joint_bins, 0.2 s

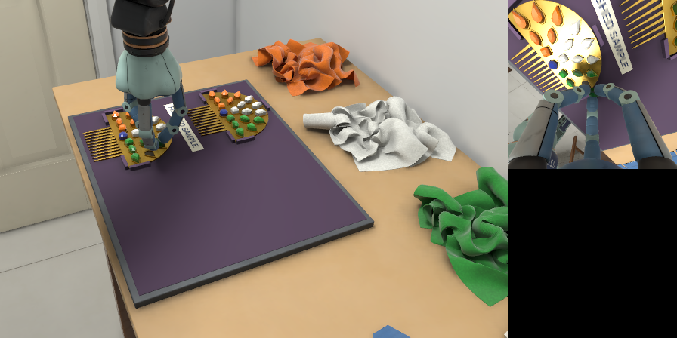R joints -30 36 94 -7 42 94, 444 266 853, 0 0 -100, 50 -86 0, 9, tips 0 -12 146, 11 6 147, -12 6 147. Torso joints 251. Base. Camera 278 -388 1335, 36 69 -63, 90 -43 3

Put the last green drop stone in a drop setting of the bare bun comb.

125 129 132 126 123 148 0 128 128 128 128 128 128 128 128 128 128 128 128 128
